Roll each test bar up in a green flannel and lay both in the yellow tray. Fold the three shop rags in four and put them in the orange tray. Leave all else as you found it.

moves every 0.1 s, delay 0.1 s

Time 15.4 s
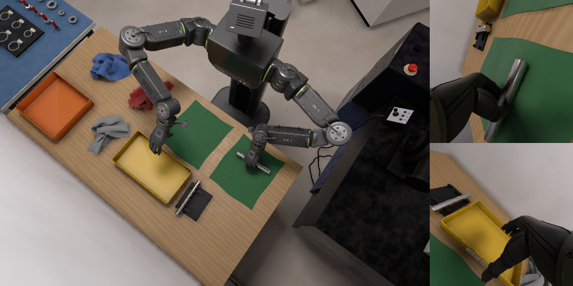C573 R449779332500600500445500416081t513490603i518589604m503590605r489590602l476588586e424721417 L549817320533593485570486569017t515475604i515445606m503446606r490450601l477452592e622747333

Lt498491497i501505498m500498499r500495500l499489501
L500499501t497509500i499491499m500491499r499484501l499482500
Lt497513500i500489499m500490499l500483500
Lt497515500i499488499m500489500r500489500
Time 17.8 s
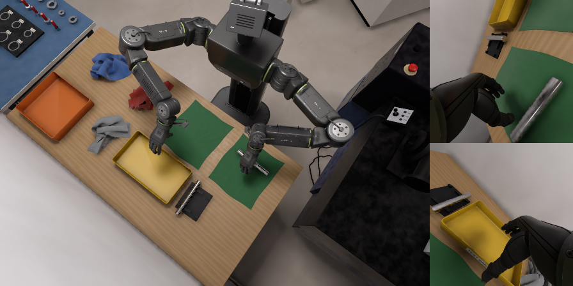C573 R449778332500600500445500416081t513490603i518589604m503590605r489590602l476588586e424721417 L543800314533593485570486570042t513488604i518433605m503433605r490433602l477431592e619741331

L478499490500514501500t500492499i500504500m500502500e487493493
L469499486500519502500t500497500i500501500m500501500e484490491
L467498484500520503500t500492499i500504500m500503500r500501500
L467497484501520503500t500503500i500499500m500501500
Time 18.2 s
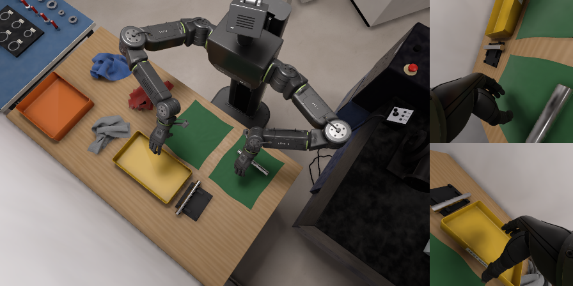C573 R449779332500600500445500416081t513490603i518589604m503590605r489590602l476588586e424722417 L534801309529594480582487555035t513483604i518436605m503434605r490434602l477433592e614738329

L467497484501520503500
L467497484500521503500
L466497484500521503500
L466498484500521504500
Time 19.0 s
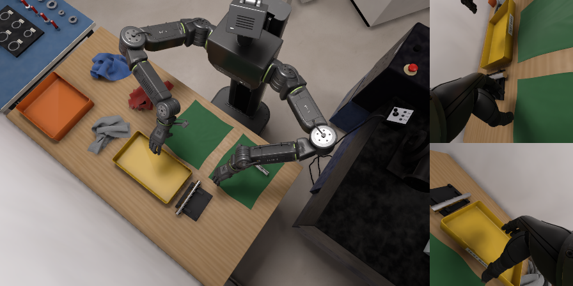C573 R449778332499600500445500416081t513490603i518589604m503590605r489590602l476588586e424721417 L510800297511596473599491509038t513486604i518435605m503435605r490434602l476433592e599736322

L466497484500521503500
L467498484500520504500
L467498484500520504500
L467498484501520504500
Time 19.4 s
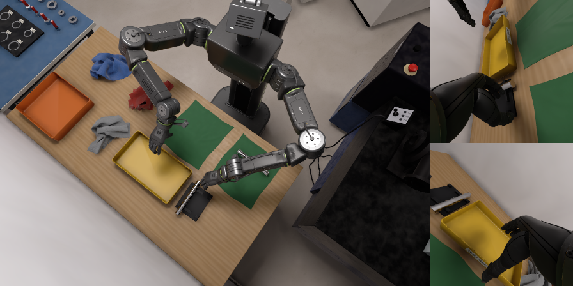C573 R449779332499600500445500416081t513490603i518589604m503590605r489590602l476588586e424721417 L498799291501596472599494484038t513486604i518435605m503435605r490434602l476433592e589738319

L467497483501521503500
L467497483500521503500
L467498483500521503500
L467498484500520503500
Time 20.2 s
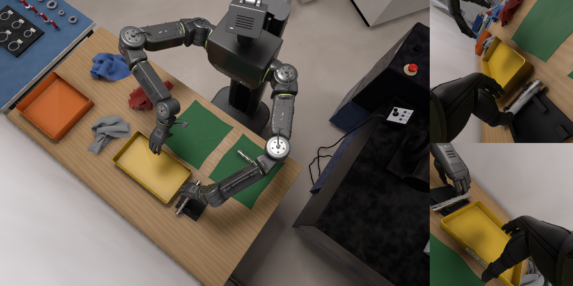C573 R449779332500600500445500416081t513490603i518589604m503590605r489590602l476588586e424721417 L476801280485596478583500445038t513486604i518435605m503435605r490434602l477433592e560751319

L486522493
L491515496
L496508499
hold
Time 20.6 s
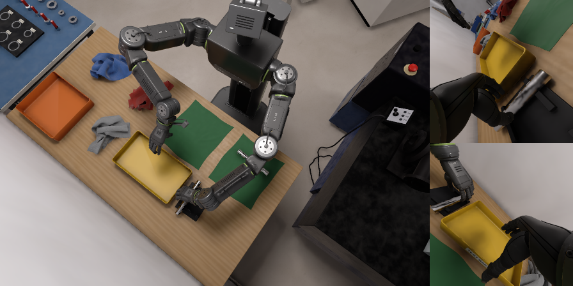C573 R449779332500600500445500416081t513490603i518589604m503590605r489590602l476588586e424721417 L472807278484596477583500444038t513486604i518435605m503435605r490434602l476433592e553755321

hold
L501499501
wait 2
L501505501
L501510502
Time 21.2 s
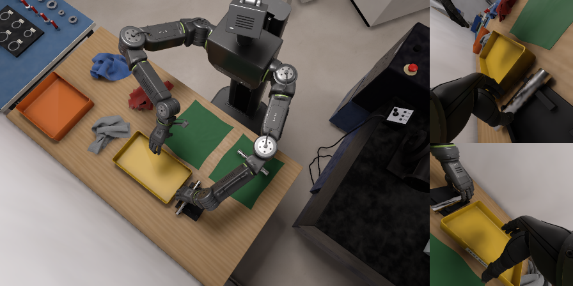C573 R449779332500600500445500416081t513490603i518589604m503590605r489590602l476588586e424721417 L472807278484596477583500444038t513486604i518435605m503435605r490434602l476433592e552756321

L501515502e492506502
L501516502
L501516501
L501515501
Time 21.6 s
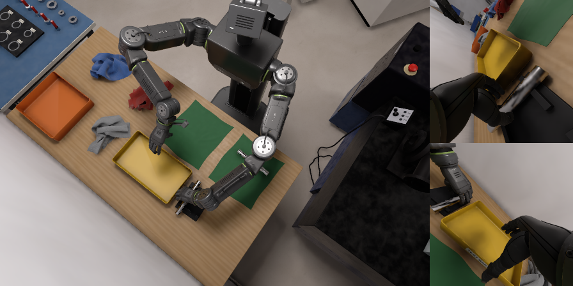C573 R449778332500600500445500416081t513490603i518589604m503590605r489590602l476588586e424721417 L472812278484596477583500444038t513486604i518435605m503435605r490434602l476433592e551757321

L501510501
hold
hold
hold
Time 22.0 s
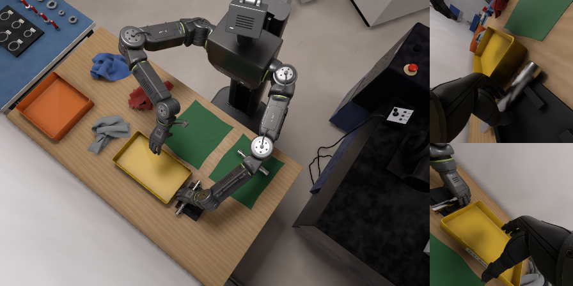C573 R449779332500600500445500416081t513490603i518589604m503590605r489590602l476588586e424721417 L472816278484596477583500444038t513486604i518435605m503435605r490434602l477433592e550760322

L501499502
hold
Lt500496500i500505500m500504500r500505500l500506500
hold
Lm500504500r500505500l500505500
Lt500497500i500504500m500504500r500505500l500505500
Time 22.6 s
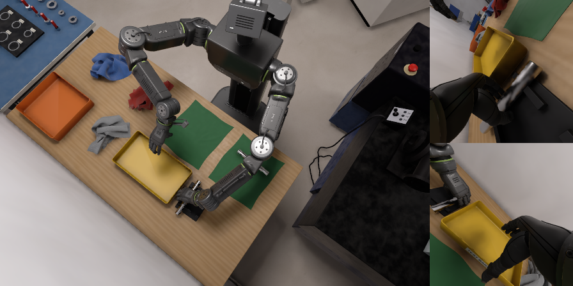C573 R449778332500600500445500416081t513490603i518589604m503590605r489590602l476588586e424721417 L472816278484596477583500445031t513483604i518439605m503439605r490439602l476438592e550760322

Lt500497500i500504500m500504500r500505500l500505500
Li500504500m500504500r500505500l501505500
Lt500497500i500504500m500504500r500505500l501505500
Lt500497500i500504500m500504500r500505500l500505500
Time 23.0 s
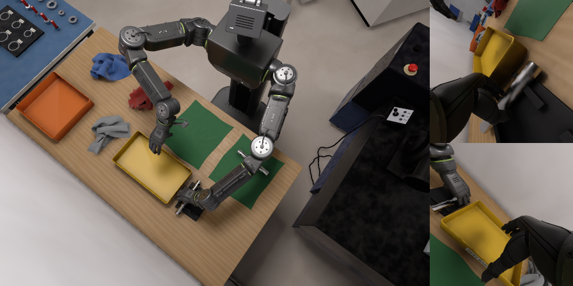C573 R449779332500600500445500416081t513490603i518589604m503590605r489590602l476588586e424721417 L472816278484596477583500445025t513480604i518443605m503443605r490444602l477443592e550760322

Lt500496500i500504500m500504500r500503500l500505500
Lt500501500i500505500m500499500r500499500l500505500
Lt500493499i500503499m500502499r500502499l500501500
Lt502478493i500510496m500506498r500504499
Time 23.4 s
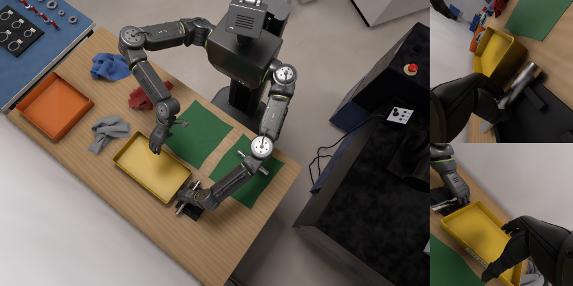C573 R449778332500600500445500416081t513490603i518589604m503590605r489590602l476588586e424721417 L472816278484596477583500444022t513480605i518446606m503445605r490446603l477449592e550759322

Lt504465485i499517493m500510496r500505498
Lt504463482i499519492m500511496r500505498
Li499520492m501512496r501506498l500501500
Lt504464482i500521492r501505498
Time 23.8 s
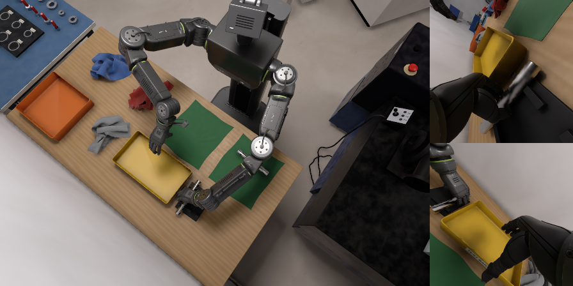C573 R449779332500600500445500416081t513490603i518589604m503590605r489590602l476588586e424721417 L472816278484596477583500444018t513477604i517447605m503446605r489446602l477449592e550760322

Lm501512495
hold
hold
hold
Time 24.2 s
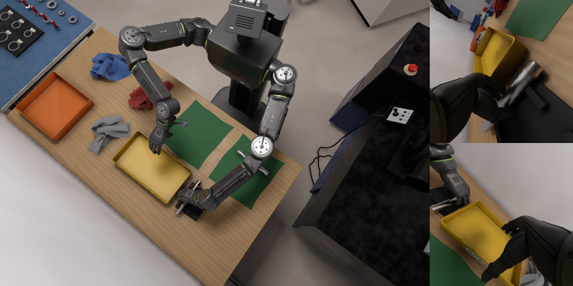C573 R449779332500600500445500416081t513490603i518589604m503590605r489590602l476588586e424721417 L472816278484596477583501445017t515478604i524449605m504446605r490447601l477450592e550759322

L502496502r500503499
L502490502
L502485502
L501480502t503463481i492520490
L503475505
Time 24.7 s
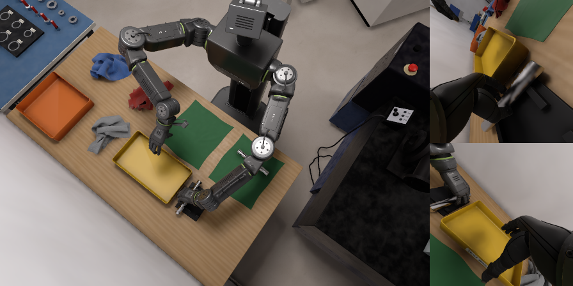C573 R449779332500600500445500416081t513490603i518589604m503590605r489590602l476588586e424721417 L472813277484596477583500445017t515478604i525449605m504446605r490447601l477450592e552758321

L506468506
L508464507
L509465507
L506475506
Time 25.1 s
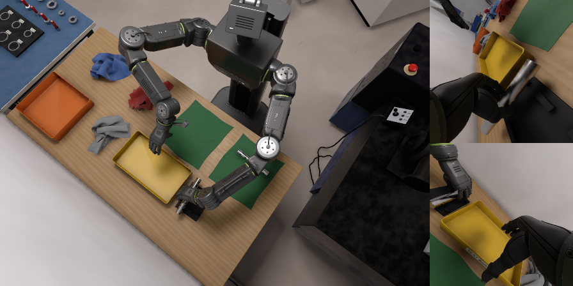C573 R449779332500600500445500416081t513490603i518589604m503590605r489590602l476588586e424721417 L474804279484596476583500445017t515477604i521447605m503446605r490447601l477450592e558752319

hold
hold
hold
hold
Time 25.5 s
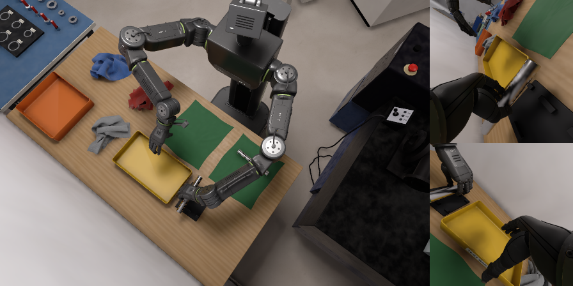C573 R449779332500600500445500416081t513490603i518589604m503590605r489590602l476588586e424721417 L475800279484596477583500445017t515477604i521447605m503446605r490447601l477450592e559751319

Li496523489r501502500
hold
hold
L502496502t502464482i499522490m501512495r500503500e497496500
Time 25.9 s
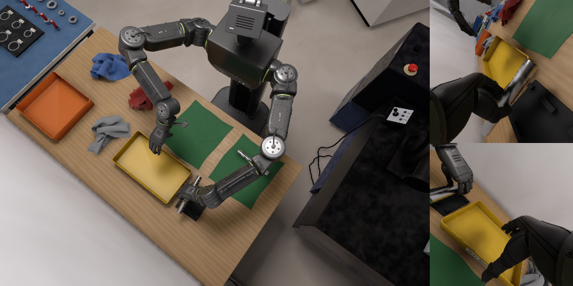C573 R449779332500600500445500416081t513490603i518589604m503590605r489590602l476588586e424721417 L475800280484596477583500445017t515476604i517446605m503446605r490448601l477450592e559751319

hold
L502496502
hold
hold
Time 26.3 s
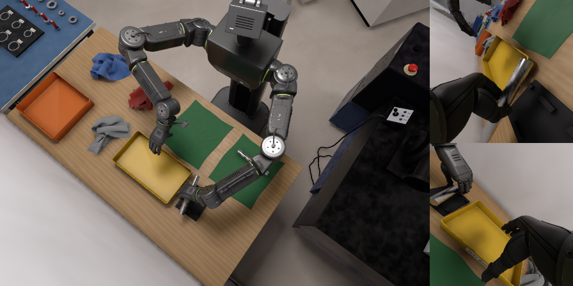C573 R449779332500600500445500416081t513490603i518589604m503590605r489590602l476588586e424721417 L475799279484596477583500445017t515476604i515446605m503447605r490449602l477450592e559750319

B497502500
Lt500465482r500502500 B489507500
B477515500
B466522500
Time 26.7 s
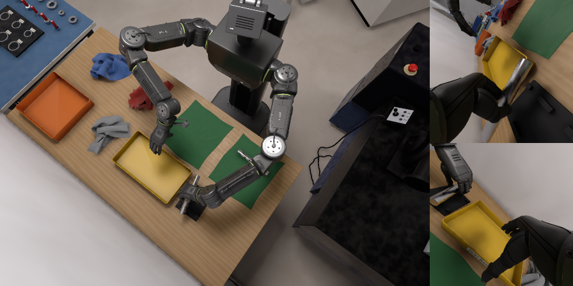C573 R450779332500600500445500416081t513490603i518589604m503590605r489590602l476588586e426721418 L476800280485596477583500445017t515476604i514446605m503447605r490449602l477450592e561750320

Lr500504499 B458528500
B452531501
B450532501
B452531500
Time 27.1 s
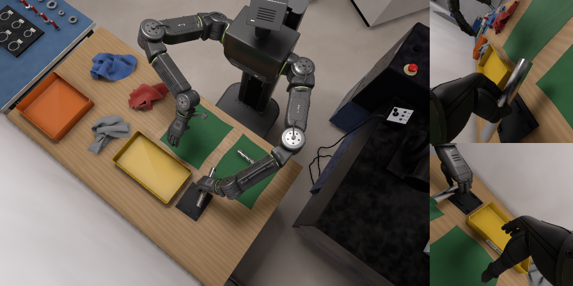C573 R474778343499600500445500416081t513490603i518589604m503590605r489590602l476588586e452721429 L500799290484596477583500445017t514476604i514446605m503447605r489450602l477450592e587750331

L499498502 B457529500
Lt499465482 B465524500
B475517500
B486509500
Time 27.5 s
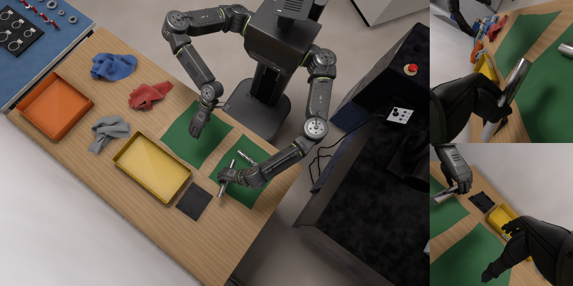C573 R494778351499600500445500416081t513490603i518589604m503590605r489590602l476588586e469721436 L520799299484596477583500445017t514476604i514446605m503447605r489450602l477450592e604750338

hold
hold
hold
hold
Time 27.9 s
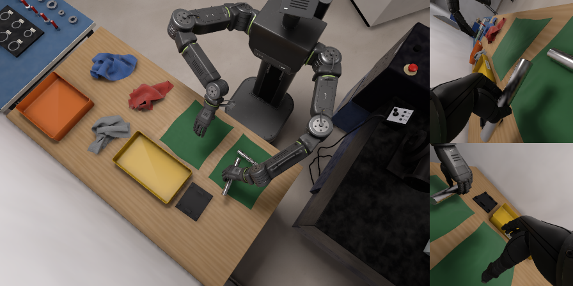C573 R494779351500600500445500416081t513490603i518589604m503590605r489590602l476588586e470721437 L520800299485596477583500445017t514476604i514446605m503447605r489449602l477450592e605750339

hold
hold
Lt499465482r501504499
hold
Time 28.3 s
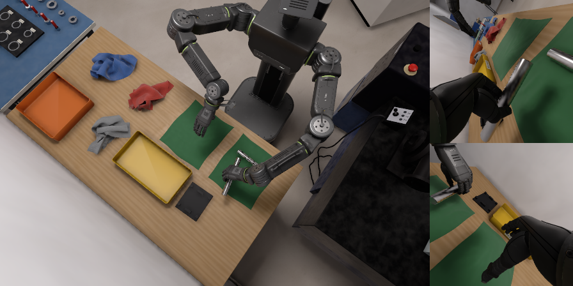C573 R495778352499600500445500416081t513490603i518589604m503590605r489590602l476588586e470721437 L521799299484596477583500445017t514476604i514446605m503447605r489449602l477450592e605750339

hold
hold
hold
R494500509t500505501i500495501m500494500r500495500l500496502 L496497511500494500500
